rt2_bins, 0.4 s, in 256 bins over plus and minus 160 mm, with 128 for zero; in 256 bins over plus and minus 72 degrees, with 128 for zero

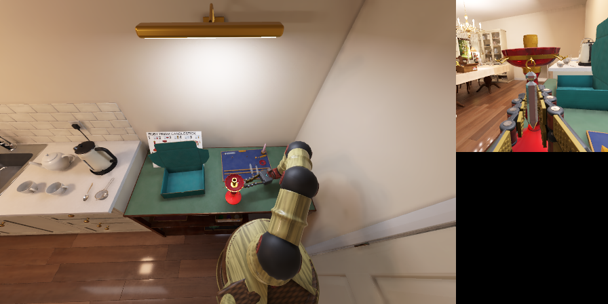R 436 -131 152, 4 100 1, 100 -4 0, 16. Base. Camera 49 156 1080, 58 -24 -78, -38 -93 0

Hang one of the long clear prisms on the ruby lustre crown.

0 128 128 128 128 127 128 191 128 128 128
